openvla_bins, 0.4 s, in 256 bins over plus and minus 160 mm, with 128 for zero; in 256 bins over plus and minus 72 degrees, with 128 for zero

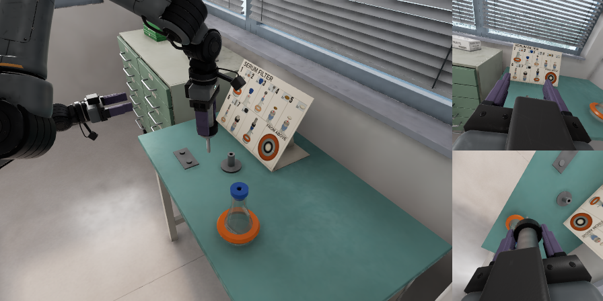R -50 -70 766, 1 79 62, 24 -60 76, 55. L -338 -164 987, 88 -30 37, 47 54 -69, 70. Base. Camera 1478, -1 -78 -62

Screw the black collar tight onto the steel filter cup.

87 98 173 128 63 76 121 128 128 128 128 128 128 190 128 128 128
